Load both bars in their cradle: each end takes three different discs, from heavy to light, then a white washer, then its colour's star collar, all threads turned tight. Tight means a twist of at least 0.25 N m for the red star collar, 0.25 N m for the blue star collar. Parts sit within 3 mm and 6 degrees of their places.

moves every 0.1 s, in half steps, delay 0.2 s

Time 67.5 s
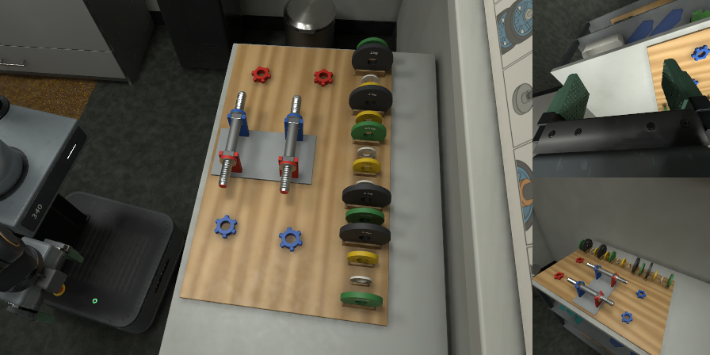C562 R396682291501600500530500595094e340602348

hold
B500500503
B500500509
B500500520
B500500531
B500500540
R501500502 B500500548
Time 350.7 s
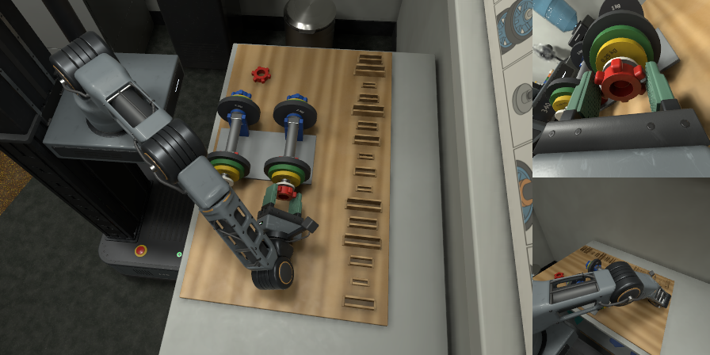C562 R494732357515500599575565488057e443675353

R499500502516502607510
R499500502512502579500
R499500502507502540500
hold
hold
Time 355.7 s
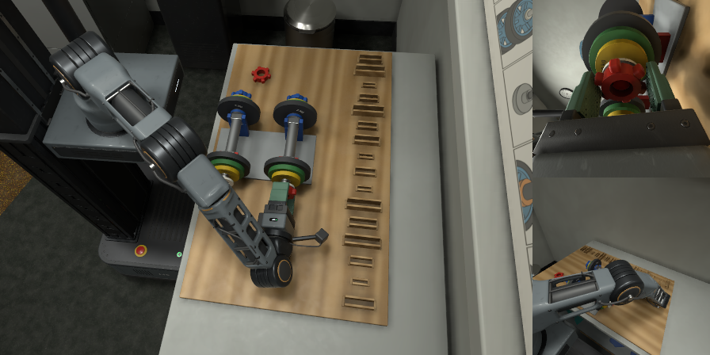C562 R494733358517501599510600498058e443674353

hold
R500500500502500499510
R500500500502500499509
hold
hold
R500500500500500500500
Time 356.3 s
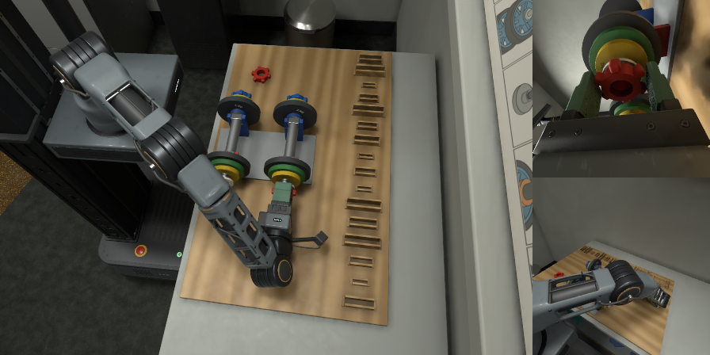C562 R494733358517500599501600500058e443674353

hold
R500498500498500491500
R500498500494500452500
R500500500486500414500
R500500500484500395500
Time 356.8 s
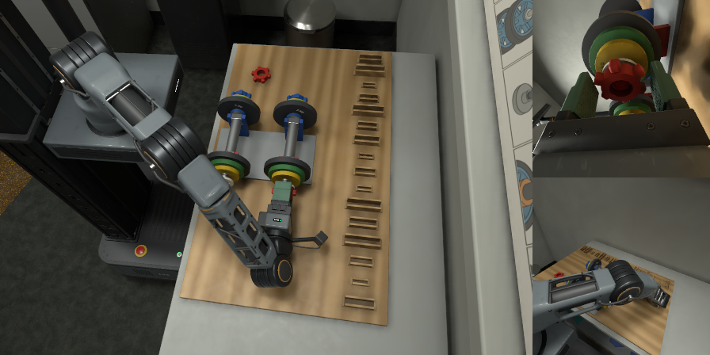C562 R494733358517500599503600499067e443674353

R500500500482500392500
R500500500482500392500
R500500500482500392500
R500500500484500393500
R500500500484500393500
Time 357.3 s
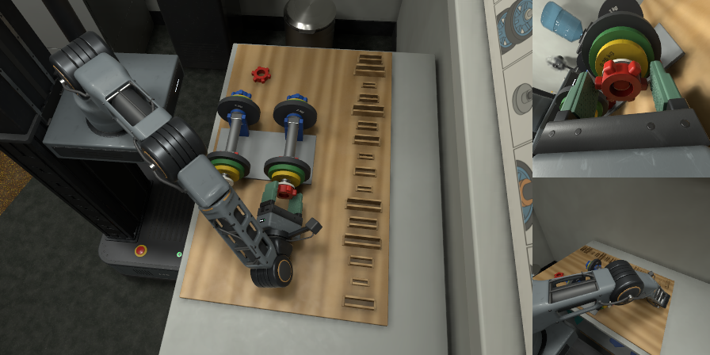C562 R494732358517500599578561487067e443674353

R500500500482500392500
R500500500482500392500
R500500500482500392500
R500500500484500393500
R500500500482500392500
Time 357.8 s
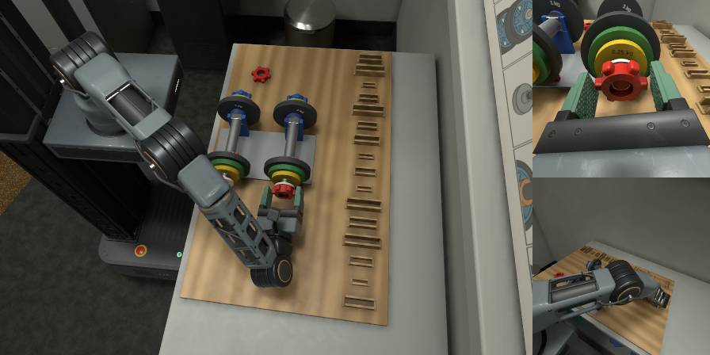C562 R494732358517500599593468484067e443674353

R500500500482500392500
R500498500482500392500
R500500500485500404500
R500500500491500441500
hold
